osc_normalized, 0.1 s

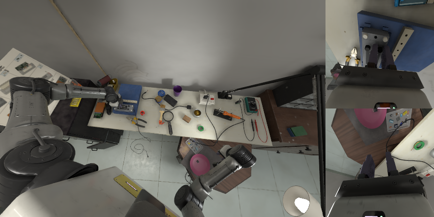R 384 -277 169, 0 0 -100, 34 94 0, 30. L 325 510 78, 0 0 -100, 90 44 0, 14. Base. Head 32 68. Camera 208 30 868, 32 20 -93, 53 -85 0

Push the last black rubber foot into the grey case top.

[0.000, 0.000, 0.000, 0.000, 0.000, 0.000, 0.35, 0.000, 0.000, 0.000, 0.000, 0.000, 0.000, 0.45, 0.000, 0.000, 0.000, 0.000, 0.000]
